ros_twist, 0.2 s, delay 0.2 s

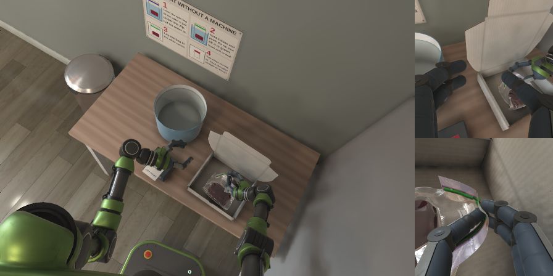R 607 -125 50, 59 55 -59, 81 -43 40, 0, tips 0 -6 146, 12 5 147, -12 3 147. L 558 96 273, 69 -60 -41, -65 -76 0, 47, tips 0 33 145, 12 -31 146, -12 -31 146. Base. Camera 129 -21 1481, 40 4 -92, 35 -93 11

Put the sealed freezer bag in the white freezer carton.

right_twist: {linear: {x: -0.002, y: 0.000, z: 0.001}, angular: {x: 0.00, y: 0.00, z: 0.00}}
right_gripper: {position: 0.035}
right_thumb: {thumb_x: 0.000, thumb_y: -0.021, thumb_z: -0.002}
right_index: {index_x: 0.000, index_y: 0.032, index_z: 0.002}
right_middle: {middle_x: 0.000, middle_y: 0.028, middle_z: 0.002}
left_twist: {linear: {x: -0.002, y: 0.000, z: 0.001}, angular: {x: 0.00, y: 0.00, z: 0.00}}
left_gripper: {position: 0.047}
left_thumb: {thumb_x: 0.000, thumb_y: 0.000, thumb_z: 0.000}
left_index: {index_x: 0.000, index_y: 0.000, index_z: 0.000}
left_middle: {middle_x: 0.000, middle_y: 0.000, middle_z: 0.000}
cmd_vel: {linear: {x: 0.000, y: 0.000}, angular: {z: 0.00}}
